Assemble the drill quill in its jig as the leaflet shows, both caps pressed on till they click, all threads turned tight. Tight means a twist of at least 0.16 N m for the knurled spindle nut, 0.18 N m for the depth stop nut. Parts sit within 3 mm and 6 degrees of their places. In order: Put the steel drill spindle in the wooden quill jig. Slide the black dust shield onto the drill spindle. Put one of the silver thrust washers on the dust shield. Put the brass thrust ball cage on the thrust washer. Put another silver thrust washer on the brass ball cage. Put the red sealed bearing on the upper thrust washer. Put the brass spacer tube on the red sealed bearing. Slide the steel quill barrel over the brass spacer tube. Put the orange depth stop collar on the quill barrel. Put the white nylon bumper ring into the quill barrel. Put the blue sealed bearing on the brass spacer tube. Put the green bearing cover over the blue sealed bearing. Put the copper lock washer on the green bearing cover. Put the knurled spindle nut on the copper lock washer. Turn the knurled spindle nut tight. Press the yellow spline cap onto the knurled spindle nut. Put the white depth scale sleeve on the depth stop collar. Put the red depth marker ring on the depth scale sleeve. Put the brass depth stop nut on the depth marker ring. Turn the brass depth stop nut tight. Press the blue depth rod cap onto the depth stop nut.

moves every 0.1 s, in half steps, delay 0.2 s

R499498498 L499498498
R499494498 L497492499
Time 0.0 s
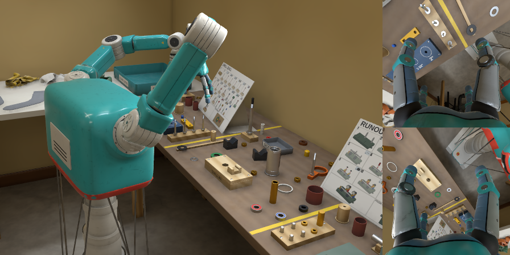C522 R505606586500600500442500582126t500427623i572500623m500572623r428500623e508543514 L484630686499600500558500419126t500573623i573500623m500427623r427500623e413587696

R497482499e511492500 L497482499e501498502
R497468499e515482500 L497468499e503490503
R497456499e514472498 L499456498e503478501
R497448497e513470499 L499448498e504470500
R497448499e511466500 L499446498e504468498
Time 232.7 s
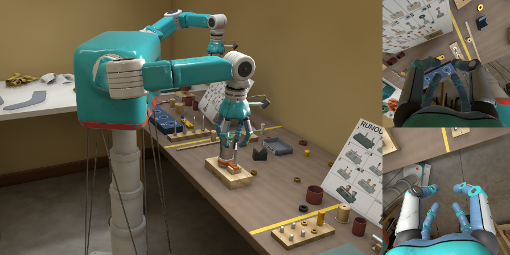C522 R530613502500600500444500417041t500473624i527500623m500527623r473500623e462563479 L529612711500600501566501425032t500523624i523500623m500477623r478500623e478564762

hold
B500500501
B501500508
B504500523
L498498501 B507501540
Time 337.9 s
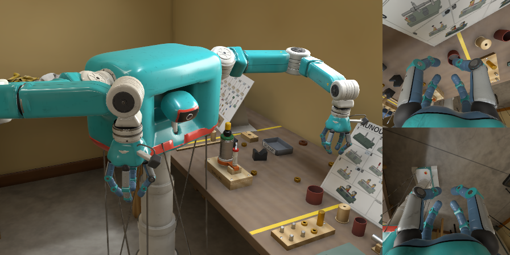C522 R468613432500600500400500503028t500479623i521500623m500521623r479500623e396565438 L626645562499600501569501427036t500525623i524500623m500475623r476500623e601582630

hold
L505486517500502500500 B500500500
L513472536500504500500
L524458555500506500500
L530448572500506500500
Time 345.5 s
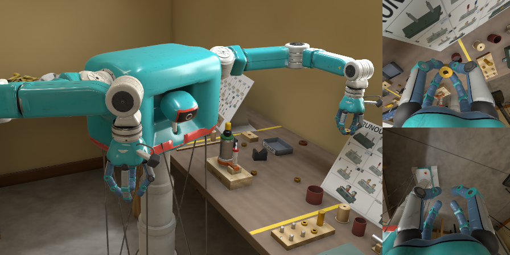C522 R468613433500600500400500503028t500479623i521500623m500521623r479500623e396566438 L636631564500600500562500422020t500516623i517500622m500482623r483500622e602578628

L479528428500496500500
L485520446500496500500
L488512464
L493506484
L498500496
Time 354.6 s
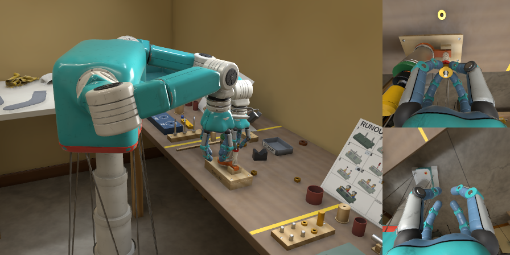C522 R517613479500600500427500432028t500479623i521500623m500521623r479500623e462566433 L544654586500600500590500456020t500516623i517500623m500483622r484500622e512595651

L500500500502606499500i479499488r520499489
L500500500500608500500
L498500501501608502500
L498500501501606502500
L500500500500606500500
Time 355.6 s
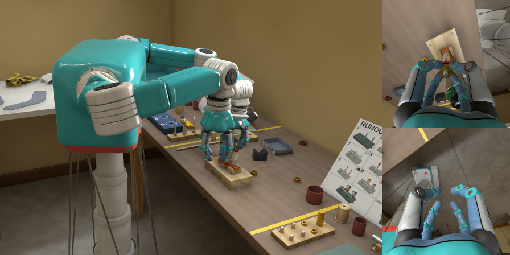C522 R517613480500600500427500432028t500479623i521500623m500521623r479500623e462566433 L544654586500600500427500432020t500516623i517500622m500483622r483500622e513590651

L500500500500608500500
L500500500502608499500
L500500500502606499500
L499500498500606500500
L500500500500606500500
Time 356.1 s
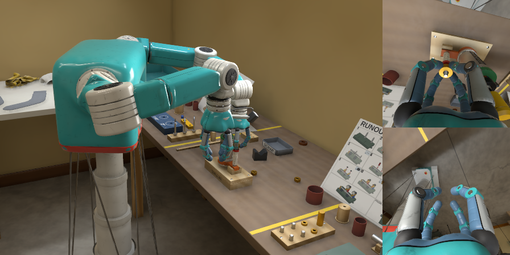C522 R517613479500600500427500432028t500479623i521500623m500521623r479500623e462566433 L544654586500600501403500523020t500516623i517500622m500483622r483500622e513589651

L500500500500600500500
L497500499500564500500
L497500499500526500500
hold
hold
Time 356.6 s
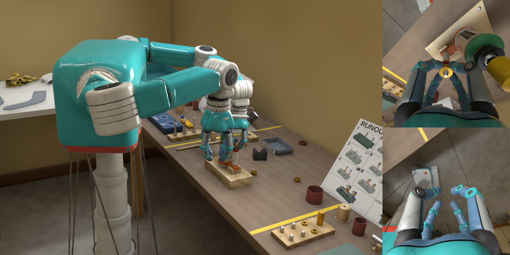C522 R517613479500600500427500432028t500479623i521500623m500521623r479500623e462566433 L544654586500600500445500583020t500516623i517500622m500483622r483500622e513588651

L499496498500494500500t500488494i484500492m500518491r516500493
L500494496500482500500t500496498i494500498m500506497r506500498
L500494496500446500500t500501500i501500500m500499500r499500500e499506498
L499492498500410500500t500502500i502500500m500498500r498500500
L498492501500392500500t500503500i503500500m500497500r497500500
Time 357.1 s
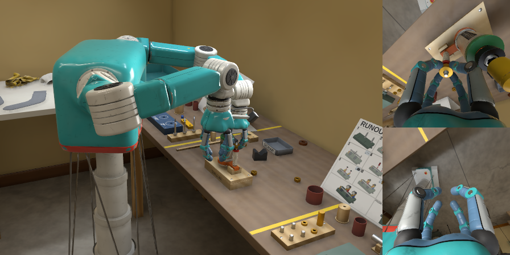C522 R517613480500600500427500432028t500479623i521500623m500521623r479500623e462566433 L544654586500600501437499578022t500517623i518500623m500482623r483500623e513587650

L498492501499388498500r498500499
L498494501499388498500
L500494500500388500500
L500492500500390500500
L497492499499390498500
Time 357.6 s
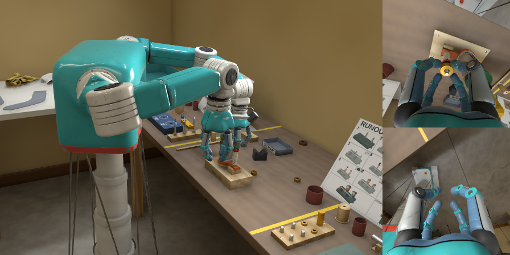C522 R517613479500600500427500432028t500479623i521500623m500521623r479500623e462566433 L544653585500600501401500490029t500520623i521500623m500479623r479500623e513588651

L498494501499388498500
L498494501500388500500e498510501
L498496501500388500500t500501500
L497496499500388500500t500502500i501500500r499500501
L498498501499388498500m500499500
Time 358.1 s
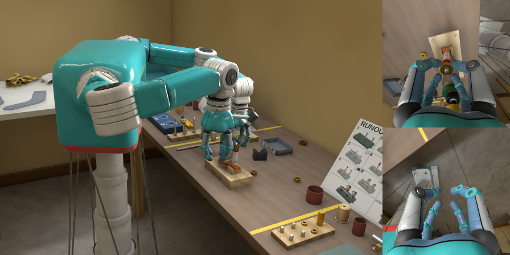C522 R517612479500600500427500432028t500479623i521500623m500521623r479500623e462566433 L544652585500600501457501410029t500521623i521500623m500478623r479500622e513589651

L498498501499388498500
L498496501500388500500
L497496499500388500500
L499498498499390498500
L498498501499390498500
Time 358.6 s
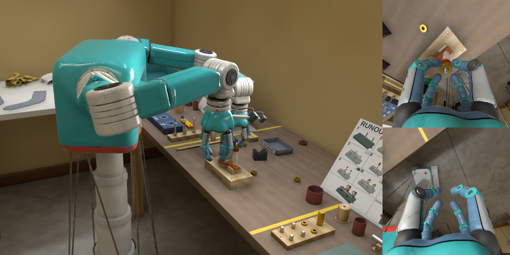C522 R517613479500600500427500432028t500479623i521500623m500521623r479500623e462566433 L544652585500600501556501417031t500522623i522500623m500478623r478500623e513591651

L498498501500388500500
L498500501500388500500
L497500499500388500500
L497500499500388500500e496518500
L500500500499388498500
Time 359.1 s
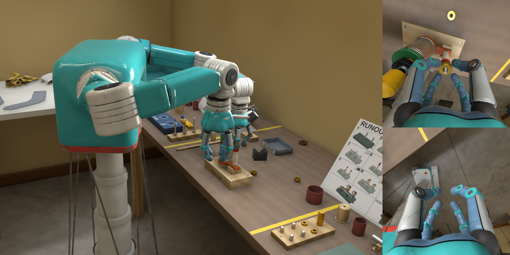C522 R517613479500600500427500432028t500479623i521500623m500521623r479500623e462566433 L544652585500600501600500505032t500522623i522500623m500478623r478500623e513593651

L498502501499390498500
L498502501500390500500
L498500501498388501500
L498500501500388500500
L498500501500396500500
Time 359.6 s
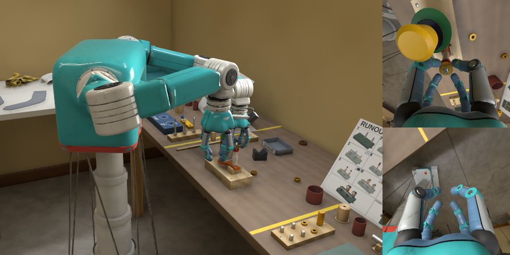C522 R517613479500600500427500432028t500479623i521500623m500521623r479500623e462565433 L544653585500600501548500588032t500522623i522500623m500478623r478500623e512597651

L499500498500434500500
L500498500500474500500
L498498501
hold
L498498501500502500500t500496500i496500500m500504500r505500500
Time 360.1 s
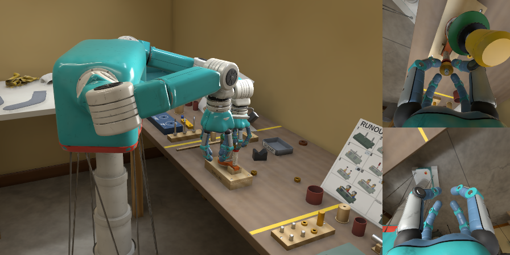C522 R517613479500600500427500432028t500479623i521500623m500521623r479500623e462566433 L544653585500600500489500599032t500522623i522500623m500478623r478500623e511599650

L498498501500508500500t500495500i495500500m500505500
L496500502500518500500t500495500i495500500r506500500
L496500502500554500500t500499500i499500500m500505500r506500500
L498500501500590500500t500497499i495500498m500504499r505500498
L500498500500608500500t500491496i486500494m500513494r513500493
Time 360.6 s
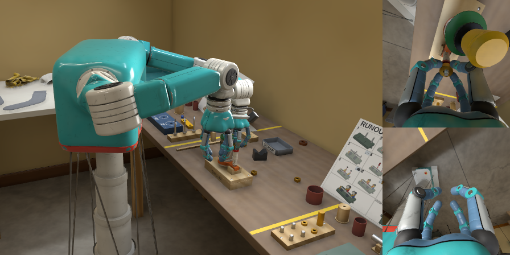C522 R517613479500600500427500432028t500479623i521500623m500521623r479500623e462565433 L544654586500600500500500600025t500519624i519500624m500481623r481500624e511599651

L498496501500610500500t500485492i478500488m500520488r520500487
L498496501499610498500t500484491i476500486m500522487r522500486
L497496499500612500500i477500487
L499496498500612500500r521500488
L499496498500612500500
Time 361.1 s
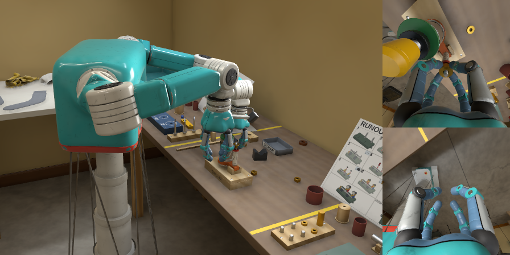C522 R517613479500600500427500432028t500479623i521500623m500521623r479500623e462565433 L544654586500600500583500556020t500517623i518500623m500483622r484500623e512596651

L498496501500612500500
L497496499500612500500
L497496499500612500500
L497496499500612500500
L500494500500612500500
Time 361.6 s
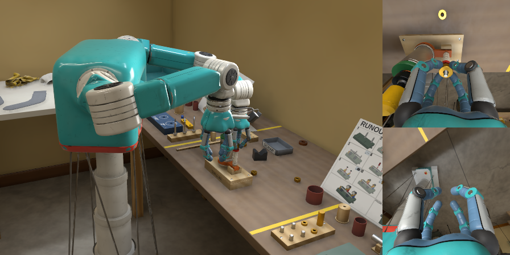C522 R517613479500600500427500432028t500479623i521500623m500521623r479500623e462565433 L544654586500600501590501457020t500517623i518500623m500483622r484500623e513593651

L500496500500612500500
L498496501500612500500
L498496501500612500500
L498496501500612500500
L497496499500610500500
